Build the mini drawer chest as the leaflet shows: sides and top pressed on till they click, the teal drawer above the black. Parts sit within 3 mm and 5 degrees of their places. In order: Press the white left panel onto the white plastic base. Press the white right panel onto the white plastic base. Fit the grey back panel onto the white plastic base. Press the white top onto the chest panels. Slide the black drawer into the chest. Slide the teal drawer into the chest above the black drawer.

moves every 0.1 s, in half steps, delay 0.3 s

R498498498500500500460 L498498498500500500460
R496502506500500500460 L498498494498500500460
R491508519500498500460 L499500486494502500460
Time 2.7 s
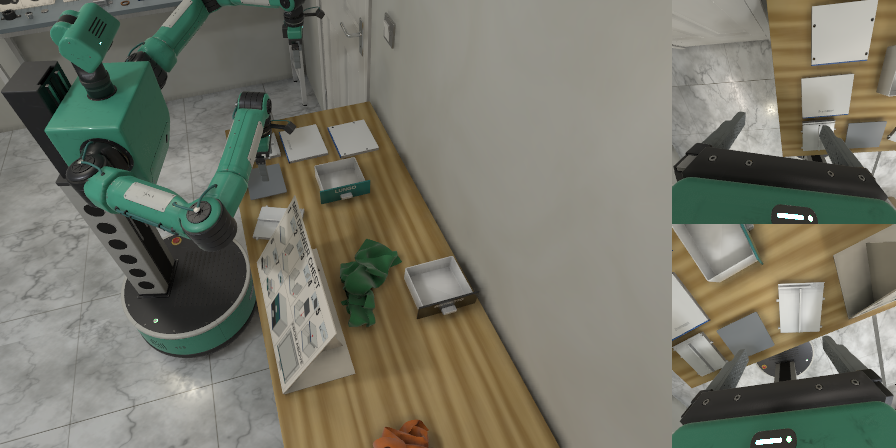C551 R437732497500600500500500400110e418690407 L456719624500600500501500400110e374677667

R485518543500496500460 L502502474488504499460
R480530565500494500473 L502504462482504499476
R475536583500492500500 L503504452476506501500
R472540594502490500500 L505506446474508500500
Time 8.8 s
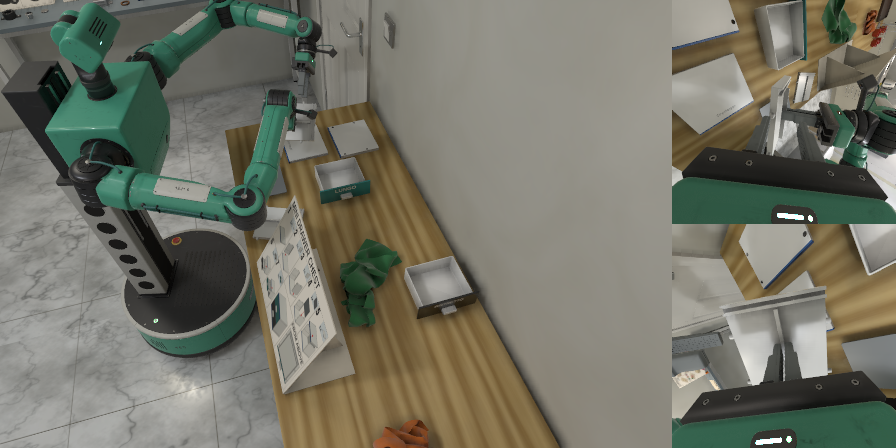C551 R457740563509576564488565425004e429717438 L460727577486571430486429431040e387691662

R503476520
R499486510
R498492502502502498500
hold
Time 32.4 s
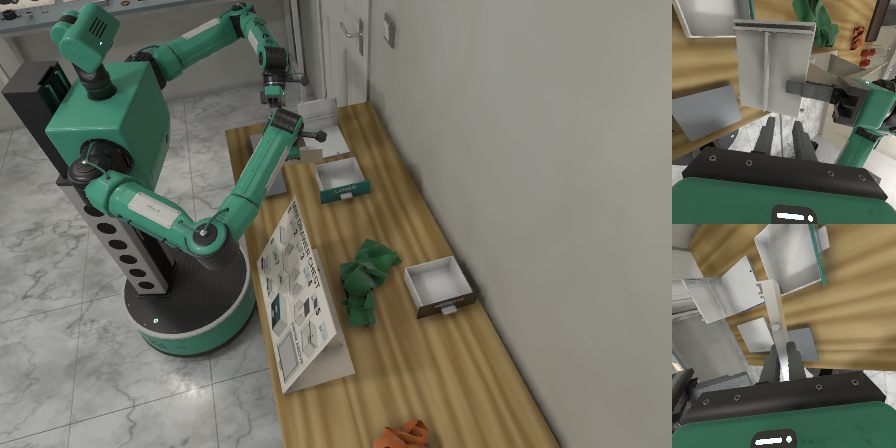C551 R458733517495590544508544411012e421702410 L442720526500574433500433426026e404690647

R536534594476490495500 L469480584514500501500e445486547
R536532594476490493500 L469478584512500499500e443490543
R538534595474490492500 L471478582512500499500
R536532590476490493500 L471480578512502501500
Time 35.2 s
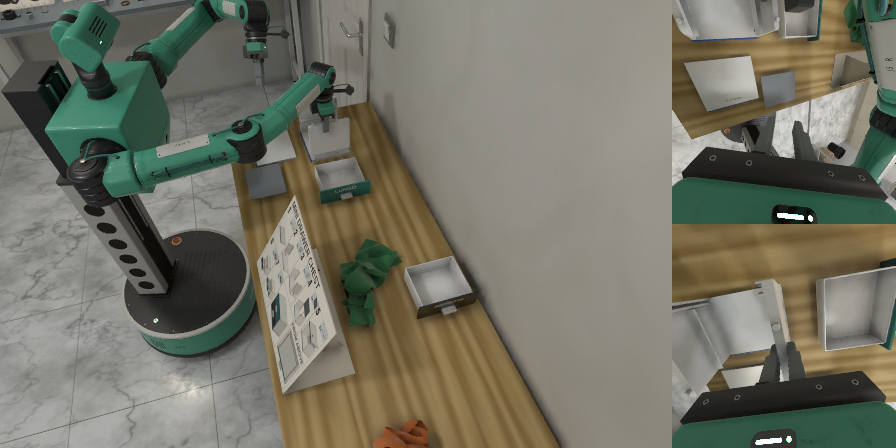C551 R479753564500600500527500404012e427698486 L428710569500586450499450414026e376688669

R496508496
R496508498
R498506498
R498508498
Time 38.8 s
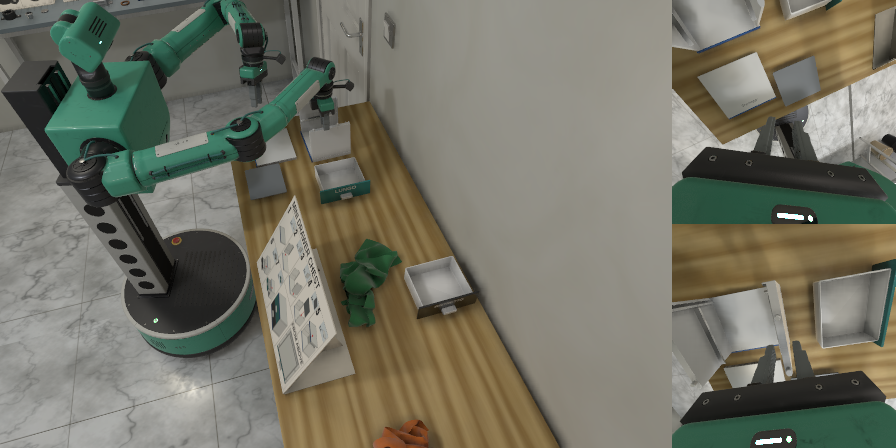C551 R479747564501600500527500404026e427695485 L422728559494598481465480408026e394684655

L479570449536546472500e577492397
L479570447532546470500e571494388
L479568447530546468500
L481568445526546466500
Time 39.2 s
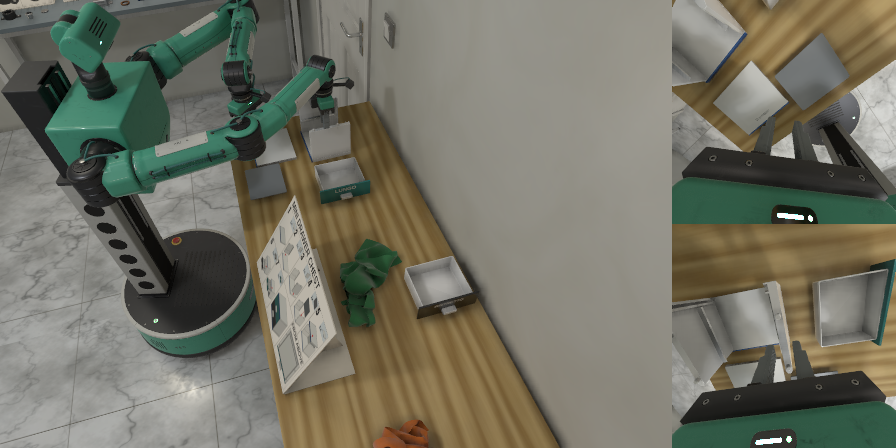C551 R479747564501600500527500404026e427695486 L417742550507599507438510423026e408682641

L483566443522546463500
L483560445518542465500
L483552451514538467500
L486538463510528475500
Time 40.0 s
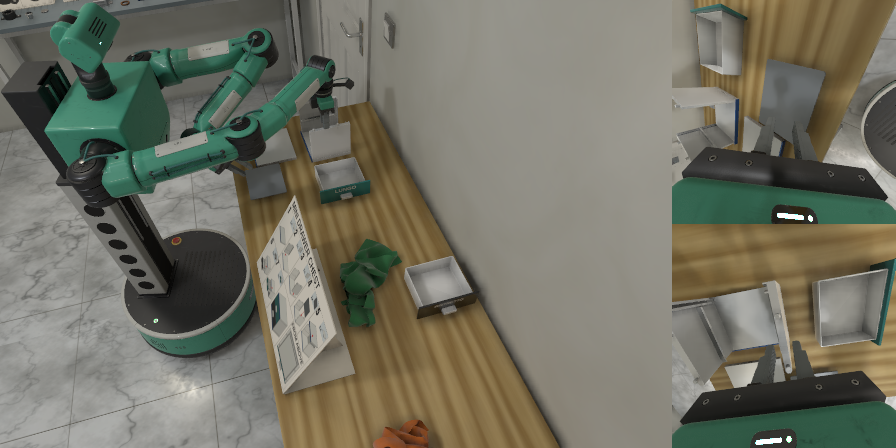C551 R479747564501600500527500404026e427694486 L411769528562577517426564480026e429687584

hold
L494514496
L490530493500500502500
L490540493e503524484
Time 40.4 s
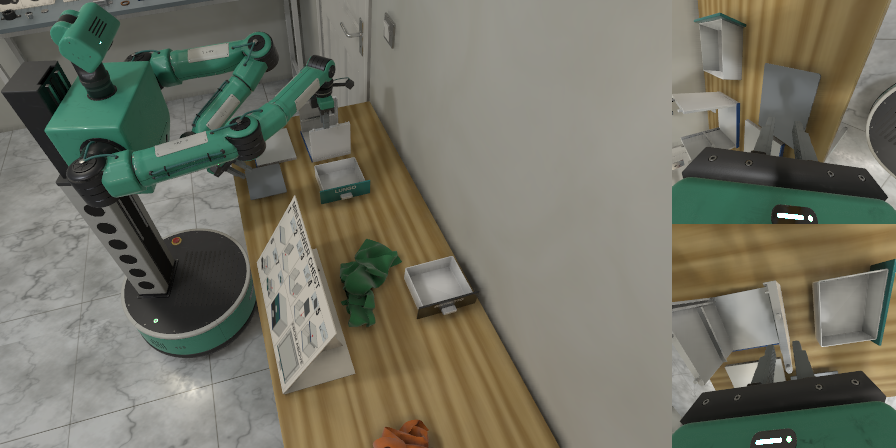C551 R479747564501600500527500404026e427694486 L411769528563576516426565481026e429688583

L492544494e503530484
L496536496e502526492
L502524500
L502514502
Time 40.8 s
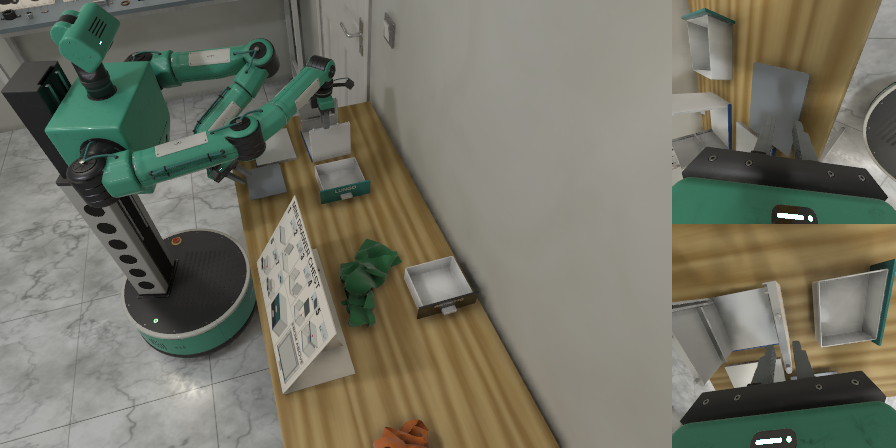C551 R479747564501600500527500404026e427695486 L409778526562577516425564481026e430694579

L502508500
hold
hold
hold
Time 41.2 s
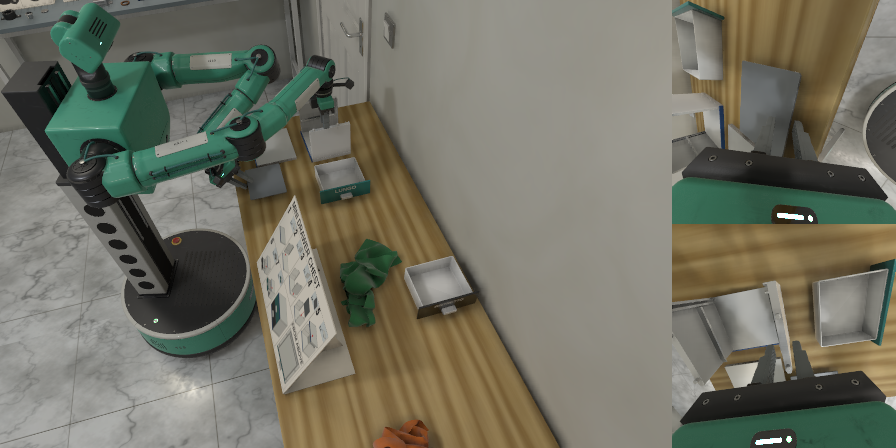C551 R479747564501600500527500404026e427695486 L410782527562577516426564481026e430696579

L498500500
L496502500
L496504498502500500500
L498504498
L498504500
L498506500
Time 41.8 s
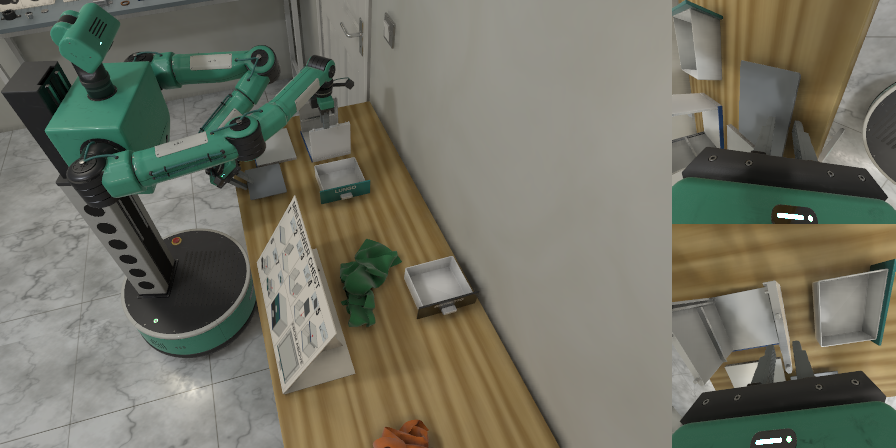C551 R479747564501600500527500404026e427695486 L410782527562577516425564481026e430697579

L498498500
hold
hold
hold
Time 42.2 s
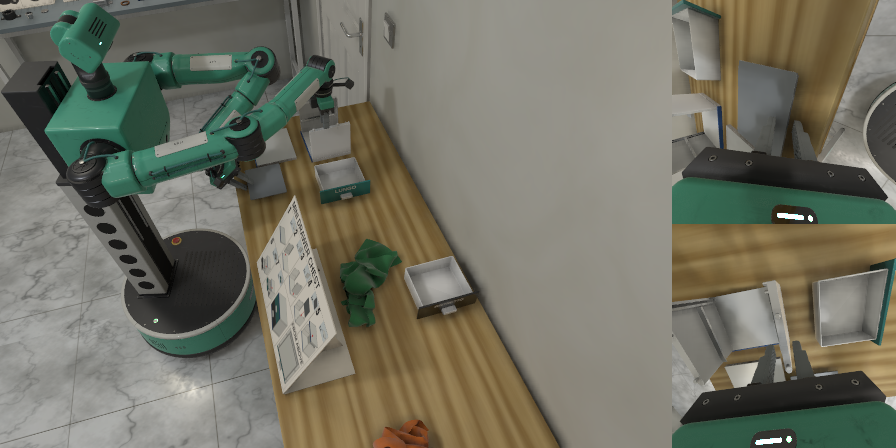C551 R479747564501600500527500404026e427695486 L410783527562577516426564481025e430697578

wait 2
L506498500
L512498503
L514500503
L514498503
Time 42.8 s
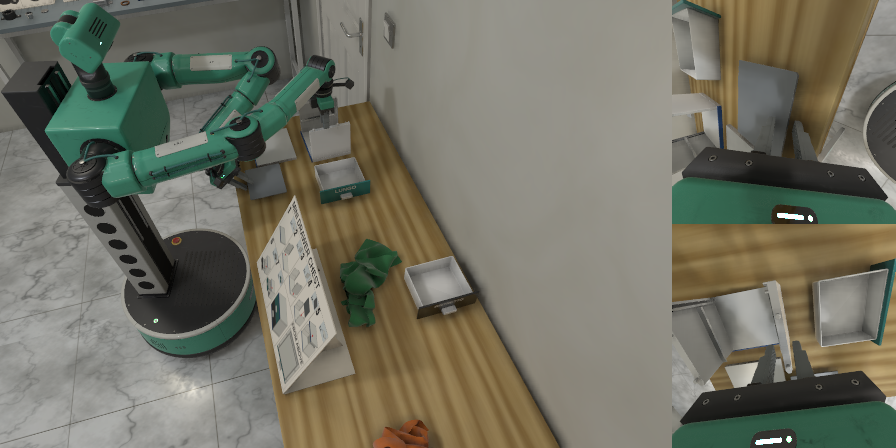C551 R479747564501600500527500404026e427695486 L410783527562577516425564481026e430697579

hold
hold
hold
hold
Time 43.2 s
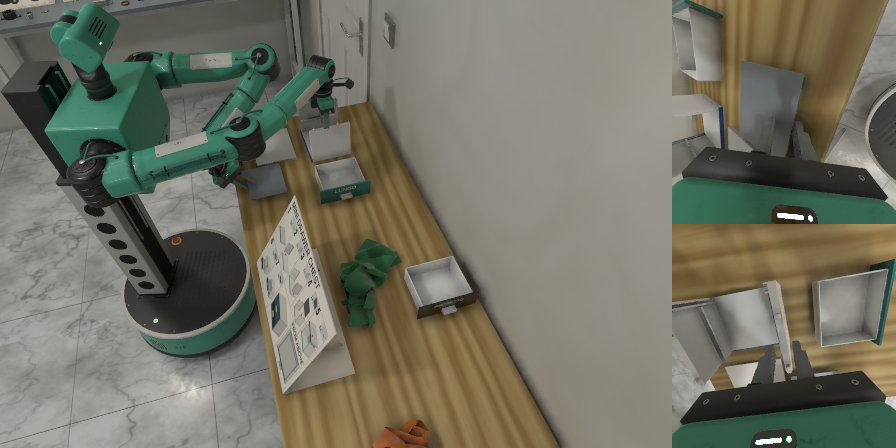C551 R479747564501600500527500404026e427695486 L413783528562577516425564481026e430696582

L498498498500500500474
hold
hold
hold
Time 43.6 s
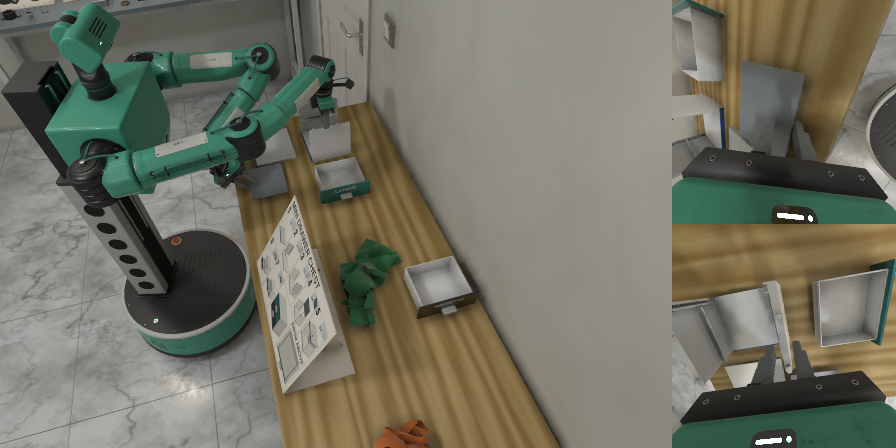C551 R479747564501600500527500404026e427695486 L413783528562577516425564481015e430696581

R498496494 L498498500
R499492488 L498492500
R499486478 L500480500
R500480466 L502466500
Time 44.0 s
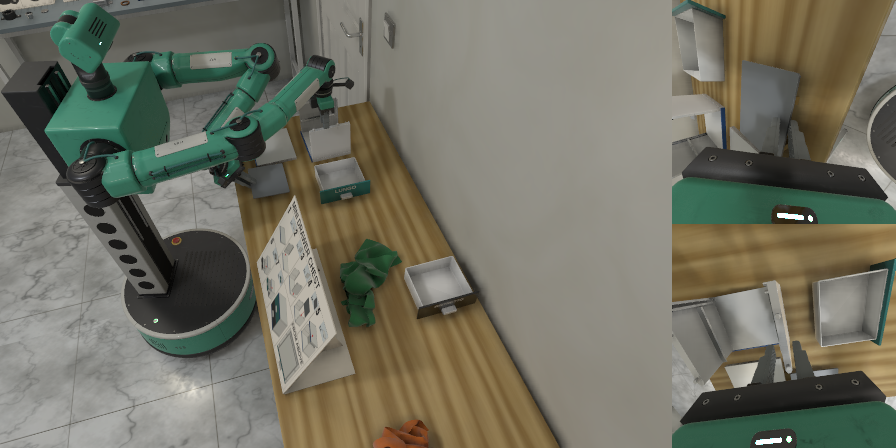C551 R479747564501600500527500404026e427695485 L413782528562576516426565481013e430695581

R501474458 L504458502
R501472452 L508452502
R501470448 L510450503e492454530
R501470448 L514450503
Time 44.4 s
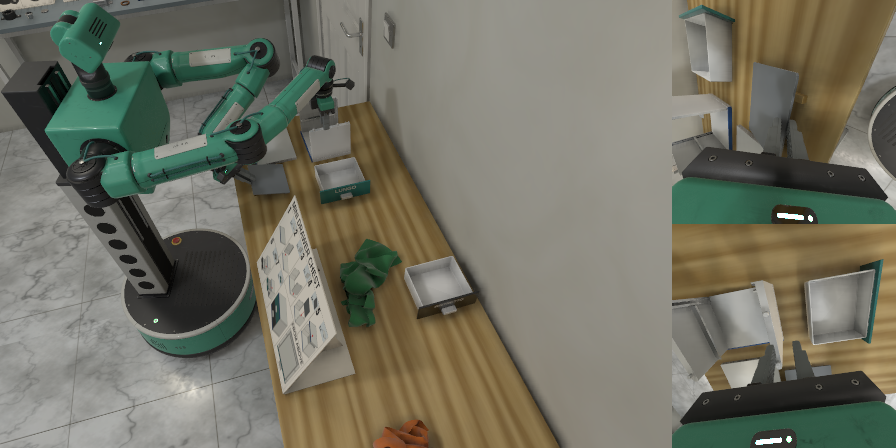C551 R480743557501600500527500404026e429692478 L414775528563576517426565481008e429690584

R501470448 L518448505
R501470448 L518444505
R501470450 L517436509
R501470450 L519422513498500504500
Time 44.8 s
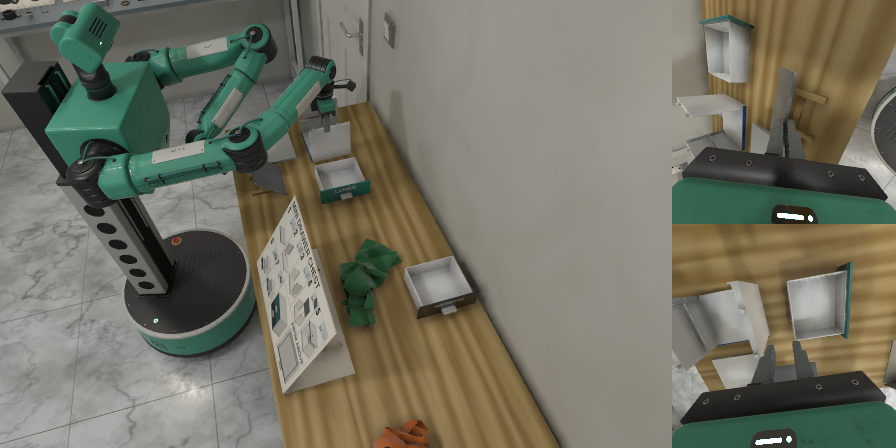C551 R480737546501600500527500404026e430689466 L418764529562577517426564481003e427681590

R501472452 L527410522498500506500
R501474456 L536402530498500508500e454440593
R500478466 L546402541497500512500e446450603
R499486478 L555404547497500514500e443468607
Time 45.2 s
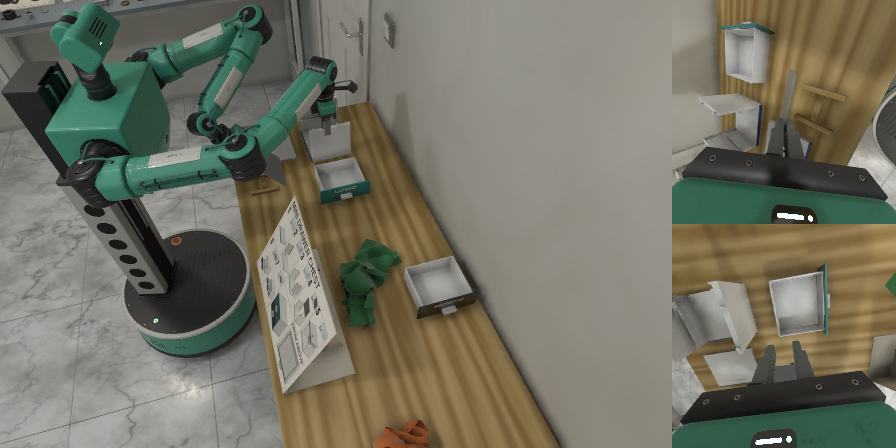C551 R481731535501600500527500404026e431686456 L423748532560579515424561481003e422670603

R499492488 L563410552495498516500e446484599
L569418556495498518500
L574428561495500518500
L578438565495500520500
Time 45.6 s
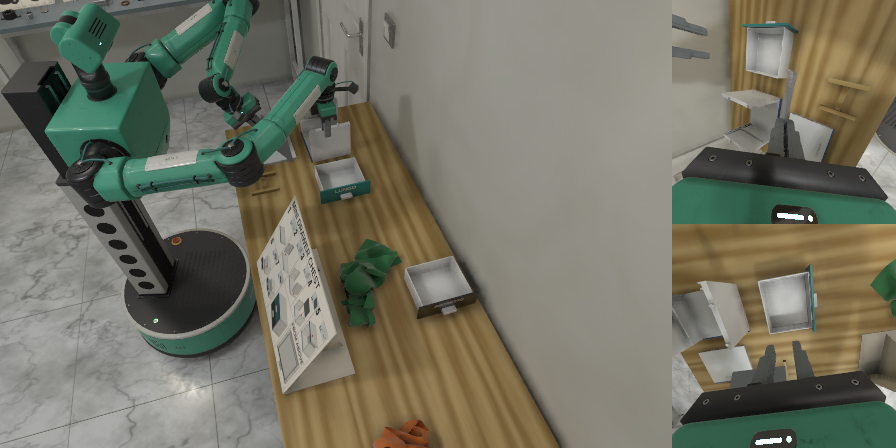C551 R482728530501600500527500404026e430685452 L435727542550585513417552479003e410661625

L582448567495498520500
R498498498 L586458569495498520500
L588472572495500522500e497516514
L590482574495500524500e506514502
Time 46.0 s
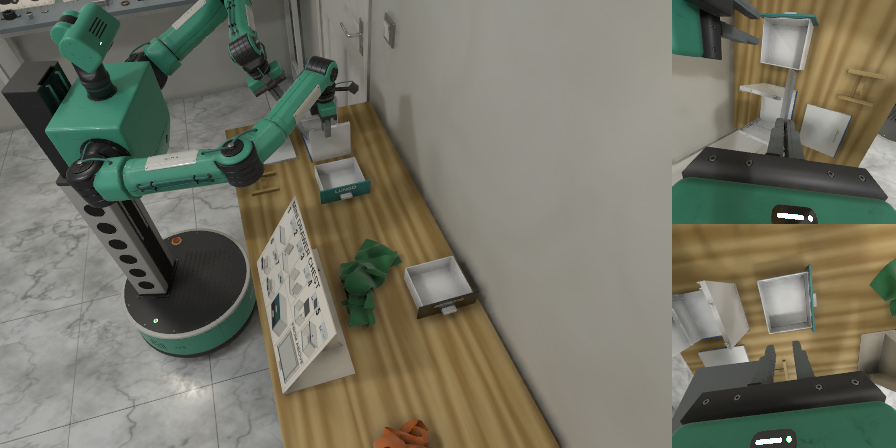C551 R482728530501600500527500404026e430685451 L453713556536593509410537476003e402664639

L590492574495498522500e517520491
L590504572495498522500e527524480
L586514567495500522500e534524470
L578518561495500518500
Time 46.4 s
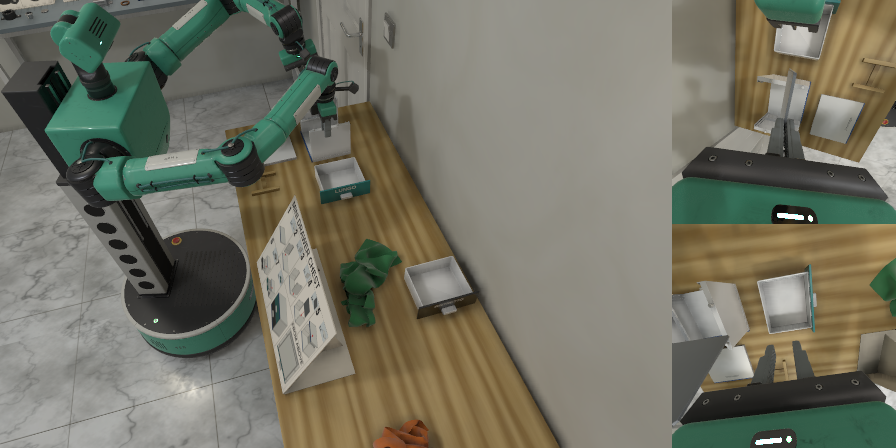C551 R482727530501600500527500404026e430685452 L471709571520598505406521474003e402667641

L561520548497498514500
L540516531499500510500
L521508515500500504500
L506502504
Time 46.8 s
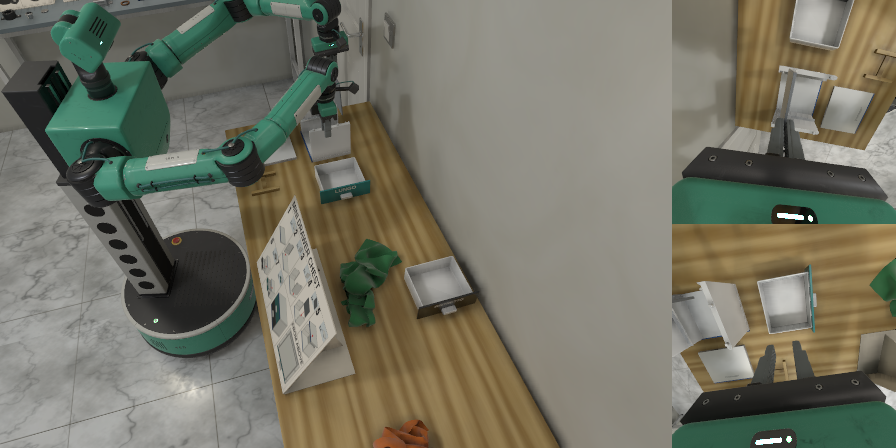C551 R482728530501600500527500404026e430684451 L490713586504600500404504473003e408672636

hold
hold
hold
hold
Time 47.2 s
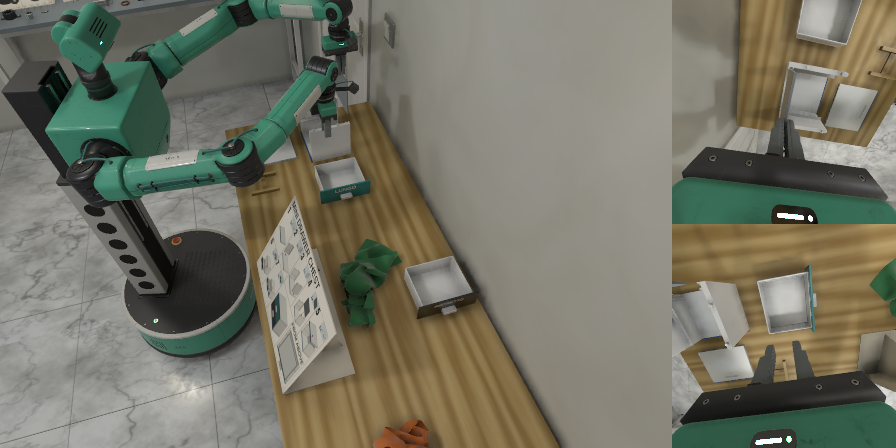C551 R482727530501600500527500404026e430684451 L494715590501600499404501473003e411674632

hold
L496496496
hold
R498500496
L498498496
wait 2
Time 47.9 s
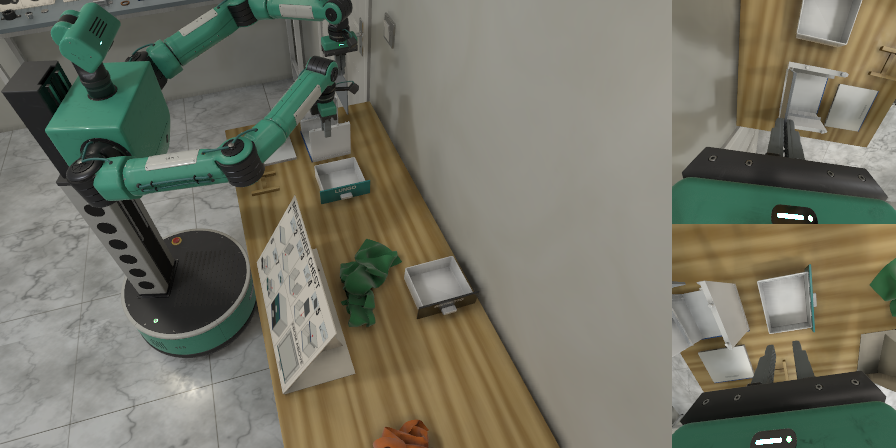C551 R482728530501600500527500404026e430684451 L494715590501600499404501473003e411674632

L496500498
L496504498
L496508496502500502500
L496508496
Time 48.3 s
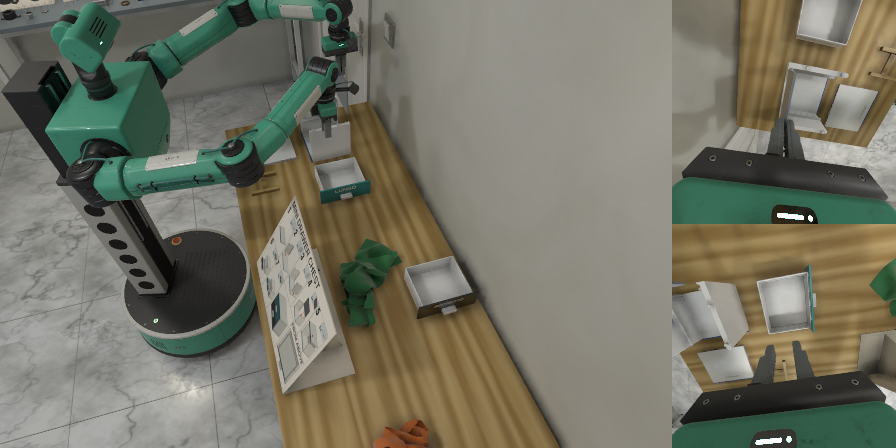C551 R482728529501600500527500404026e430685451 L494715589501600499404501473003e411674632

L496508494
L496508496
L494508496
L496508496
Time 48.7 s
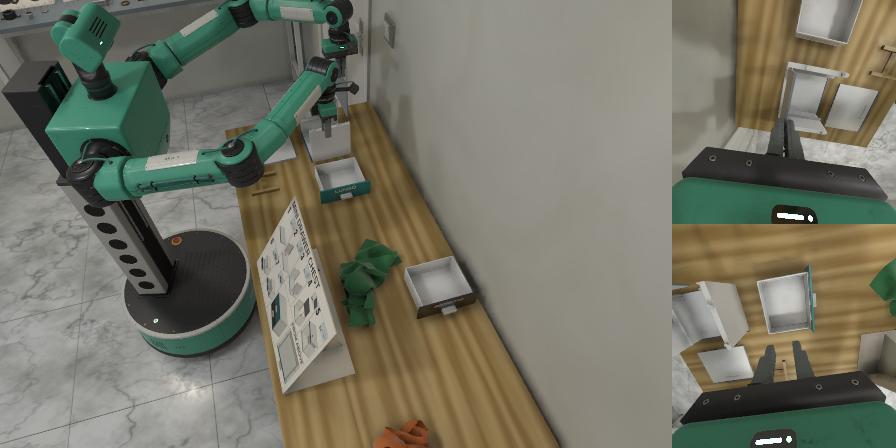C551 R482728529501600500527500404026e430685451 L494717589500600500404500473003e412675632

L498508496
L498506498
L496506498
L496508498
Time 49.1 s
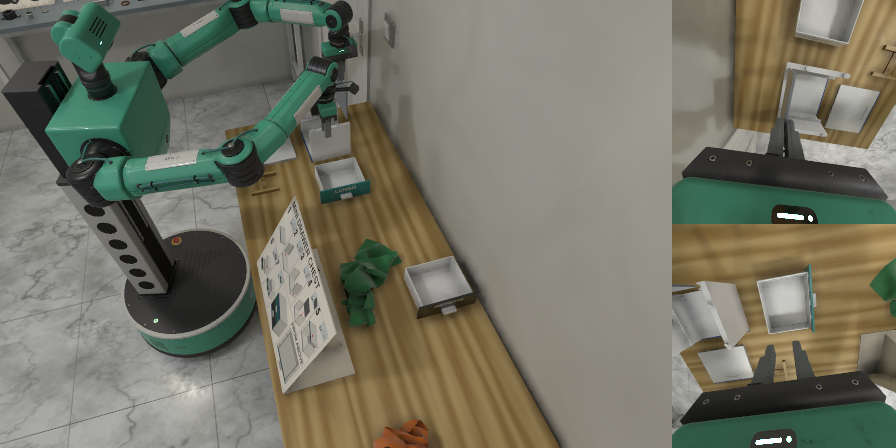C551 R482728529501600500527500404026e430685451 L494720588500600500404500473003e412676632

L498508498
L498508498e504500492
L496508498
L496506498
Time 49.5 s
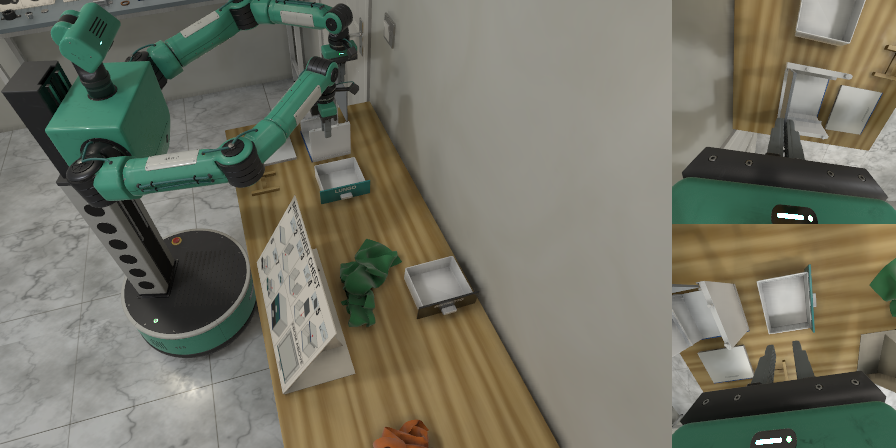C551 R482728529501600500527500404026e430685451 L494722588500600500404500473003e412677633

hold
hold
hold
L498508498
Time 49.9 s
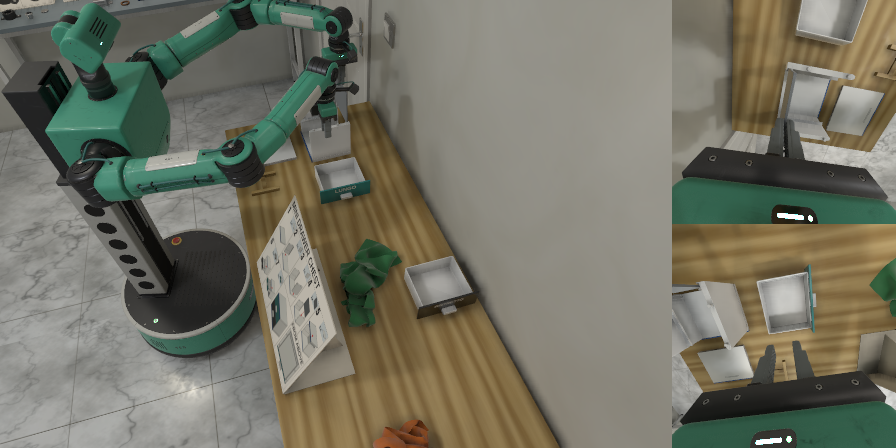C551 R482728529501600500527500404026e430685451 L494724588500600500404500473003e412677633

L498522498
L498538498502498500500
L496552500
L498558500500500500500
L498558498e508528498
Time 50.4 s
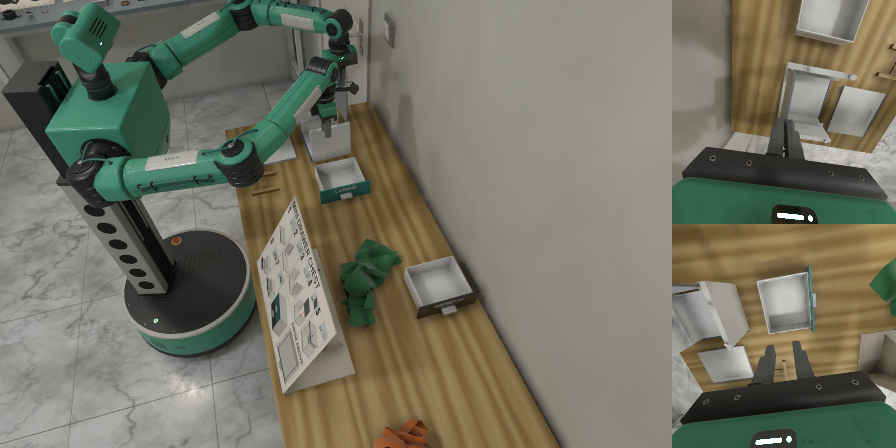C551 R482728529501600500527500404026e430685451 L494728588500600500404500473003e412680634

L498558498e506524498
L496556498e506526498
R496498498 L496548498e506524496
L498538498
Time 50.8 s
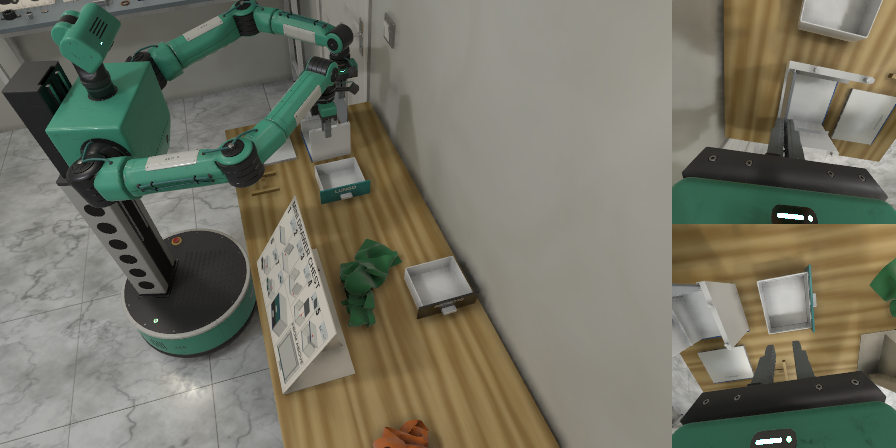C551 R482728529501600500527500404026e430685451 L494739589499600500404500472003e412684635

L498526500
L496518498
L496510498
L498504498
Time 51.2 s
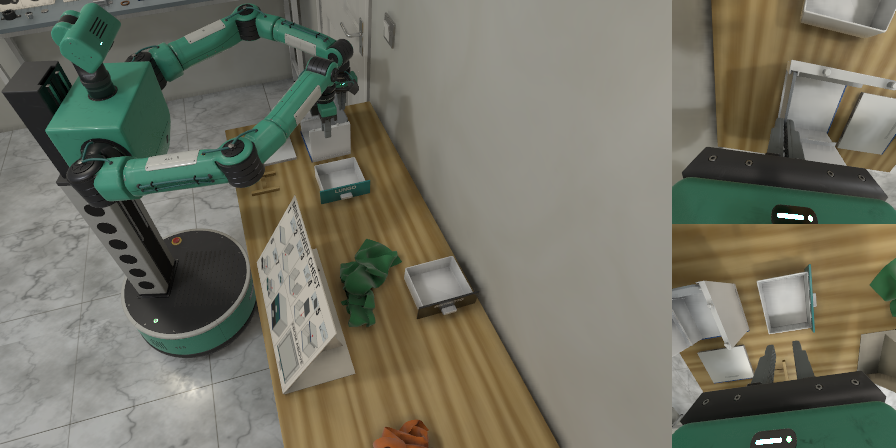C551 R482728529501600500527500404026e430685451 L494752589499600501404500472003e413690635

L498502500
hold
hold
L498498498
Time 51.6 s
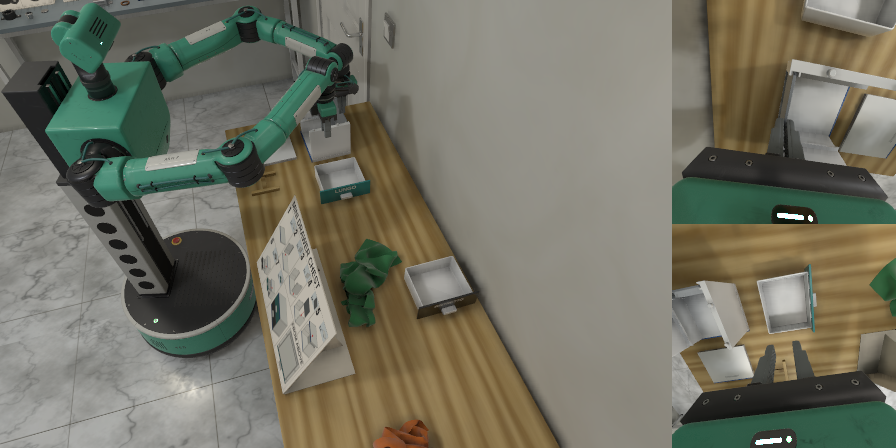C551 R482728529501600500527500404026e430685451 L493754589500600500404500472003e413690636

hold
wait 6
R498498498500500500475 L498498498500500500537
hold
hold
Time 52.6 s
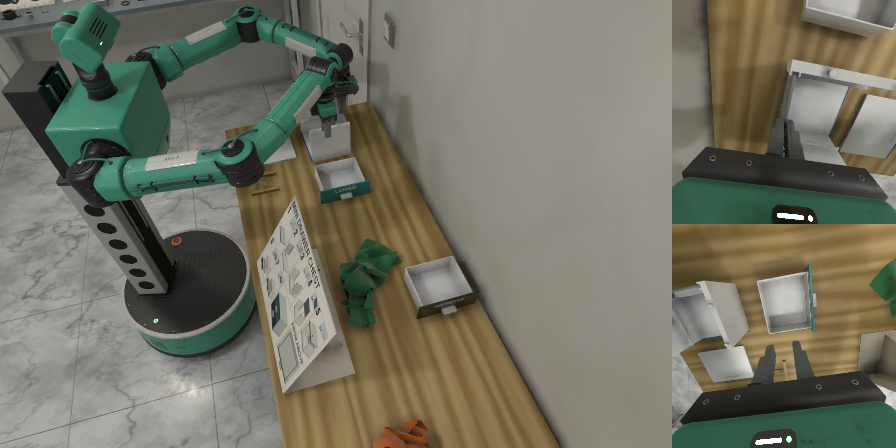C551 R482728529501600500527500404026e430685451 L493754589500600500404500472003e413690636

hold
R496498498 L496494498
R490504501 L498490498
R480514507 L496482500
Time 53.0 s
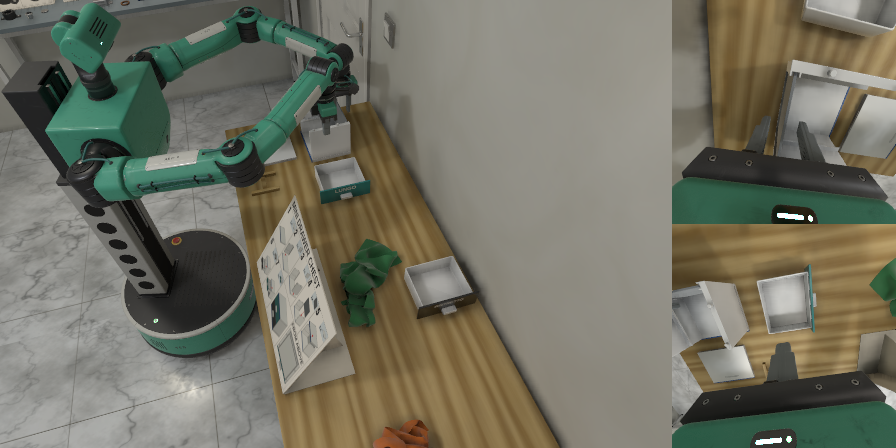C551 R482728529501600500527500404000e430685451 L494754589499600500404500472040e413691635

R469526512502500500500 L488466501
R459534515 L474452504
R449540521502500502500 L449448509
R444544525 L425454513e457478549
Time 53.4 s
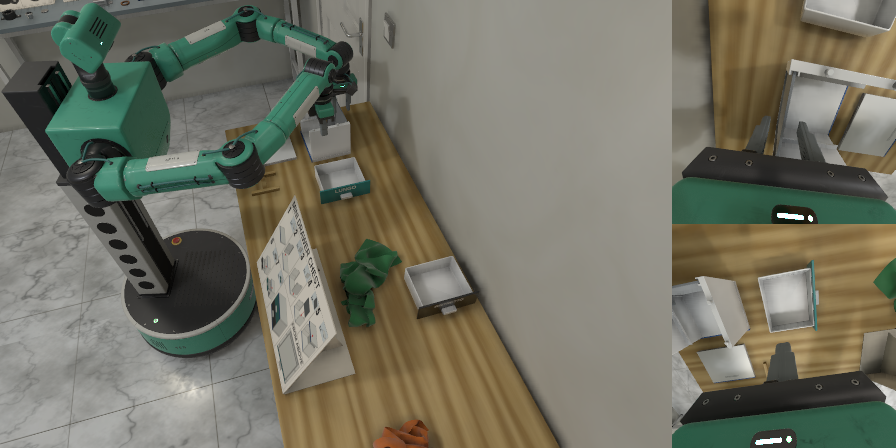C551 R478731531501600500527500404000e430686450 L493750589500600500404500472040e412689636

R444546525502500500500 L405466520498500500500e444486563
R446546525 L390480523498500500500e432494570
R446548523502500502500 L384496525498500500500e426502570
R444548523502500502500 L384510523498500500500
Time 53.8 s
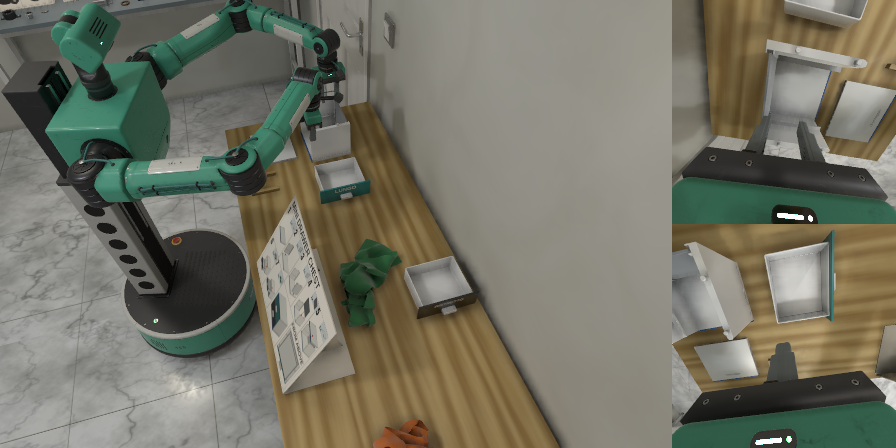C551 R468740536500600501527501404000e431690449 L481741591500600500404500472040e406685644

R446546525 L388524523
R446546525502500500500 L390538523498500502500
R446546523504500500500 L396552522
R446548523 L403562520498502500500e429530540
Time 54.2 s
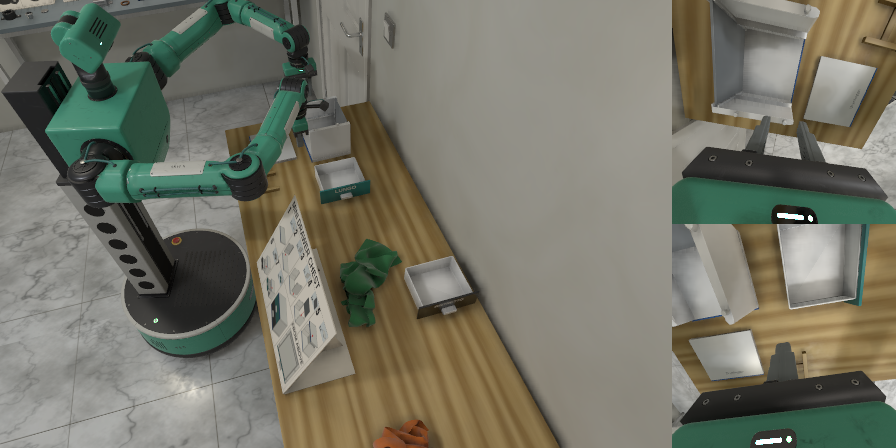C551 R457751542500600502527502404000e431696450 L456741597502600499404501472040e389685660

R445546523 L411574517498502500500e432532536
R444546523502500502500 L419580515e440534528
R450542523 L431582514e451532521
R459538517 L445574511498500500500e459524514
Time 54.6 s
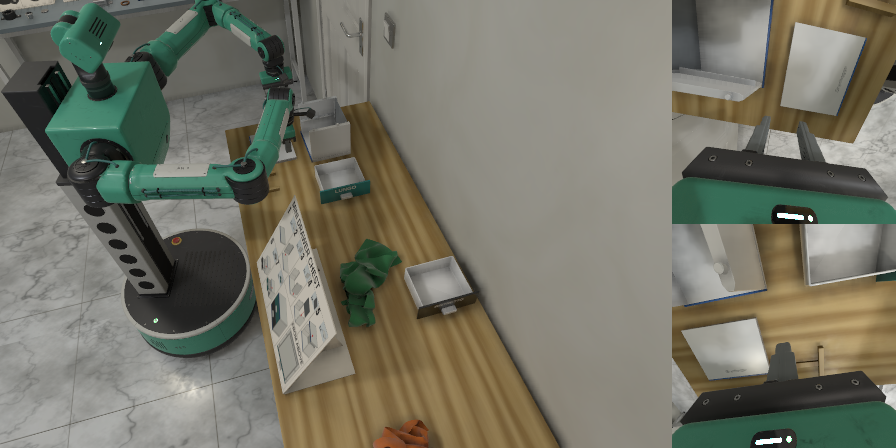C551 R444763548500600504527504404000e432703453 L432756603502600497404501473040e368694673

R469526512502500500500 L463554508
R480514507 L478532503
R490504501 L488516499
R494502500
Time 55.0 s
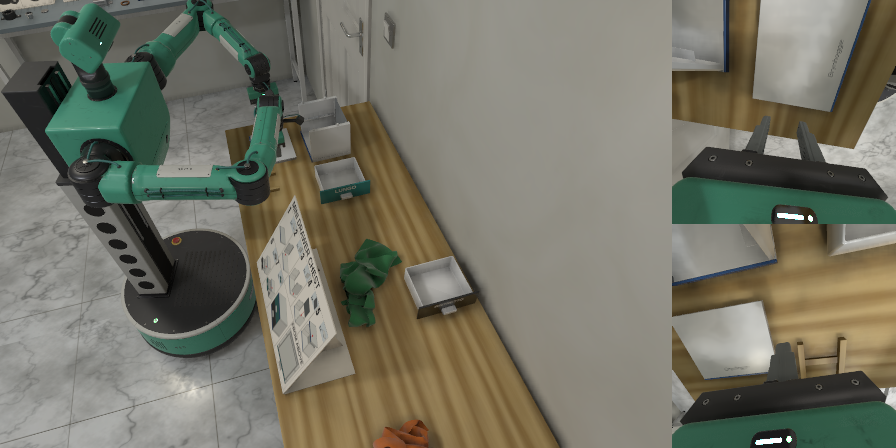C551 R435772553499600505527505404000e432709456 L420772606502600496404501473040e358700677

hold
R498498498
hold
hold
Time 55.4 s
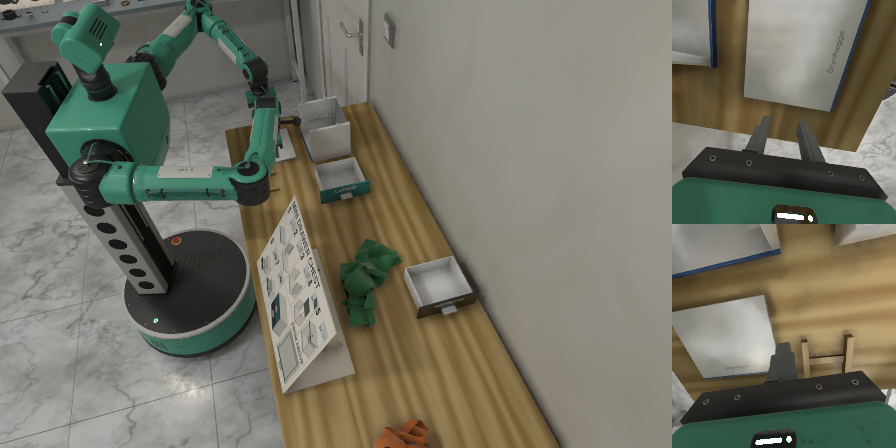C551 R433773553499600505527505404000e432709457 L419774606502600496404501473040e358700677

hold
L498496500
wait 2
R498500500 L498502498
R498514500 L498514494
R498532502 L497526492500500502500
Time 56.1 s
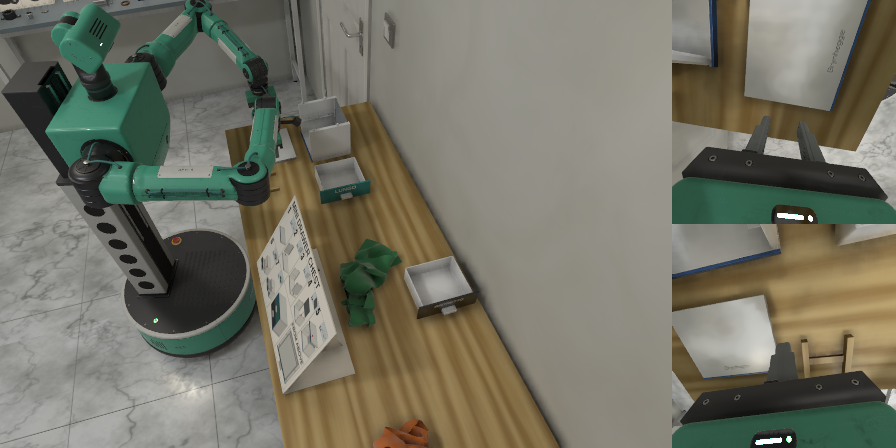C551 R433773553499600505527505404000e432709457 L419774606502600496404501473040e357700677

R498542504 L495534490
R498544506 L495538488
R496536506500502498500 L497532490
R496522506 L498522492
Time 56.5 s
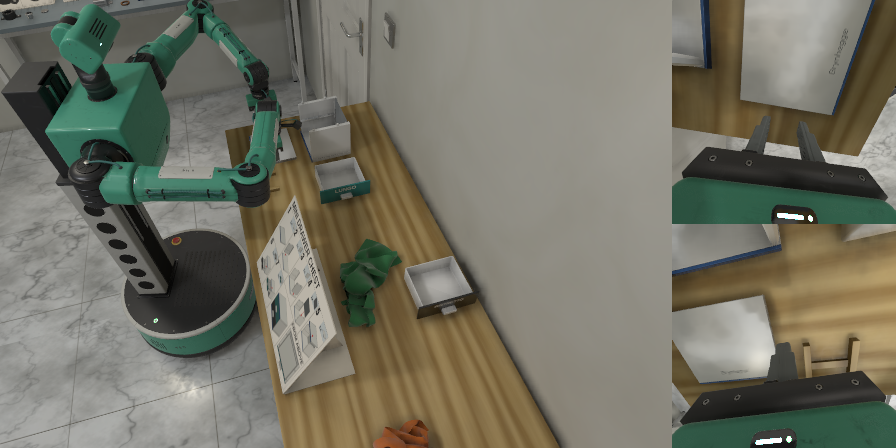C551 R433777554498600505527505404000e431711458 L418778605501600495404500473040e359701677

R496512502 L498512494
R498508500 L498506496
L498502498
hold
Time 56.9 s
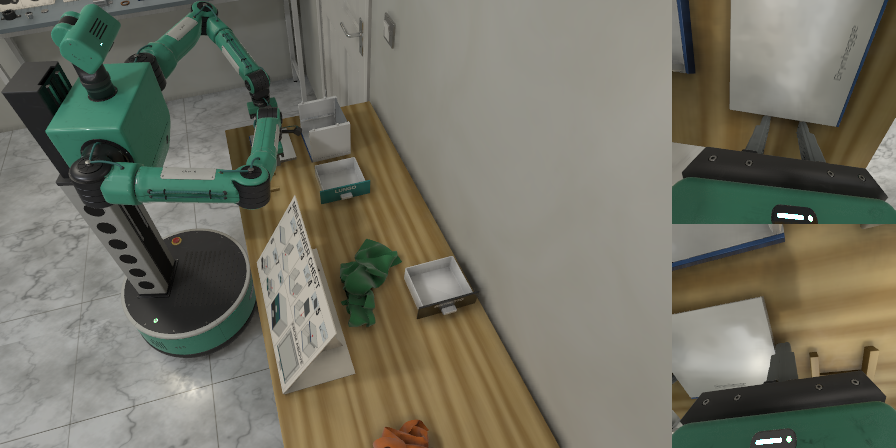C551 R433785555499600505526505404000e431716460 L418785603501600495404500473040e362703675

hold
R498498500 L500496498
R496498504 L500496492
R494498508 L501498486
R493498512 L503498484
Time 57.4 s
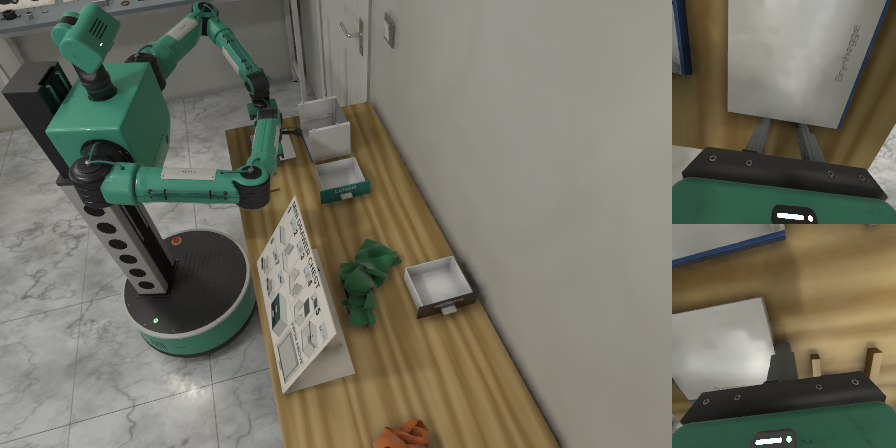C551 R433786555499600505526505404000e431716460 L418786603501600495404500473040e362703675

R493498516 L505496482
R491498515 L503496482
R489498517 L503496480
R489498517506498502500
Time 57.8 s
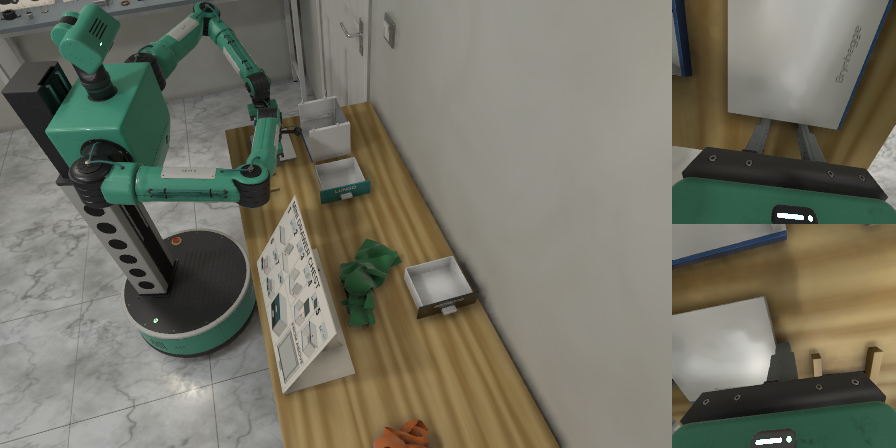C551 R433785556500600503526503403000e431716462 L418786603500600498404499472040e365703675

hold
hold
R489498517 L503498482492502498500
R489496517 L503494482
R489492517 L503490480
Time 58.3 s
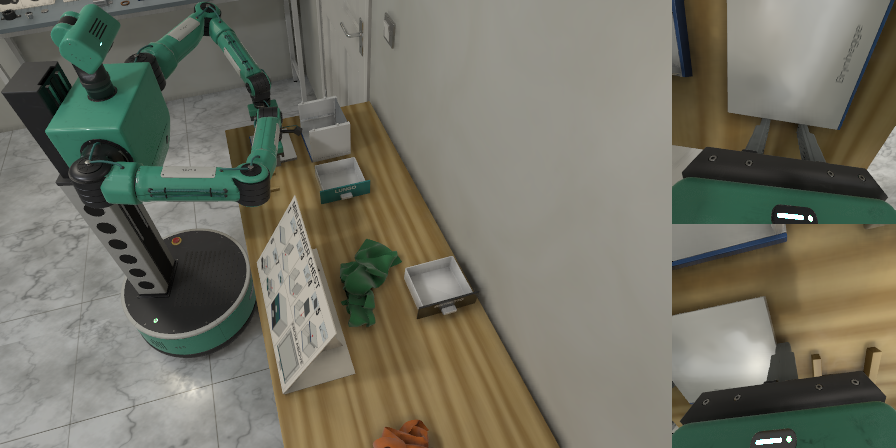C551 R433785556500600502526502404000e431716462 L418786603500600498404499472040e365703674

R489486517 L503484480
R487480517 L501480480
R487480519 L501482480
R487486519 L501486480
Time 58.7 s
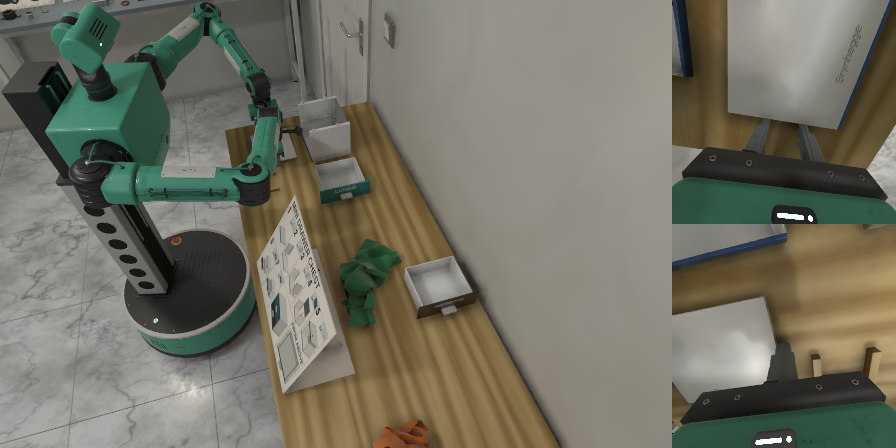C551 R433785556500600502526502403000e431716462 L419786603500600498404499472040e365703674

L503490480
R489494517
hold
hold
